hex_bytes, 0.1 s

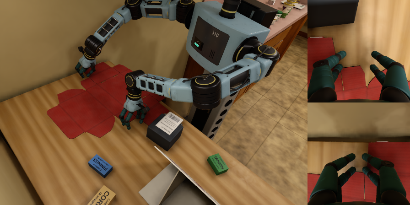R -317 736 941, -36 93 11, 66 17 73, 14, tips 19 -15 131, 19 15 131, -19 17 132, -19 -15 131. L -15 736 609, 0 97 -22, -72 -16 -68, 56, tips 19 36 131, 19 -36 132, -19 -49 131, -19 36 131. Base. Camera 1541, 8 70 71, 99 -11 0

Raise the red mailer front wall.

800800800800800800DFF8008008008008008008008008008008008008008008008008008007EE80080080080080080080081B800800800800800800800
